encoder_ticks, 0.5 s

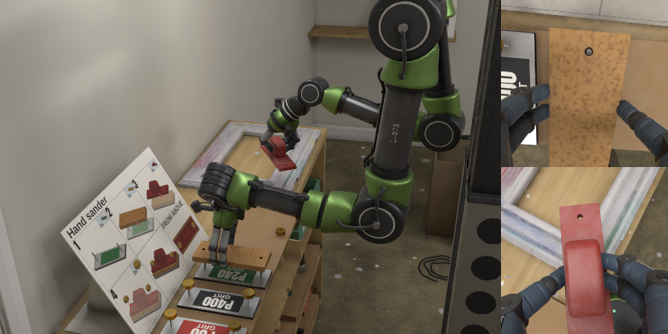R joints 9 -19 124 10 -59 126, 448 -310 1023, 25 -40 -88, -84 -54 1, 26, tips 0 -21 144, 12 21 146, -12 22 146. L joints -3 -3 100 40 -89 94, 467 129 943, 9 0 -100, 0 -100 0, 65, tips 0 41 145, 12 -42 147, -12 -41 146. Torso joints 794. Base. Camera 36 1272 1781, 27 -85 -45, -96 -29 -3
2147,1831,3460,2167,1379,3484,26,0,-21,144,12,21,146,-12,22,146,2010,2020,3185,2498,1031,3118,65,0,41,145,12,-42,147,-12,-41,146,794,0,0,2048

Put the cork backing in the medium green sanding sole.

2147,1831,3460,2167,1379,3484,11,0,1,135,12,0,137,-12,0,137,2010,2020,3162,2498,1048,3104,51,0,30,144,12,-31,146,-12,-31,146,794,0,0,2048
